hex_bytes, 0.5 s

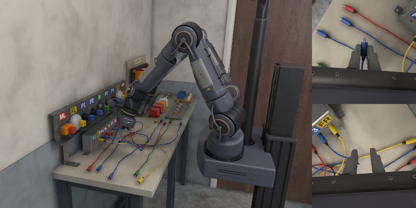R -65 464 1445, -28 91 30, 73 0 68, 24. L -157 468 1042, -39 91 -11, -25 0 97, 12. Base. Camera 571, 1 28 96, 100 -3 0

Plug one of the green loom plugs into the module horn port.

732B46804616803C30C777E3B0399561F7EFC47FFF800800800
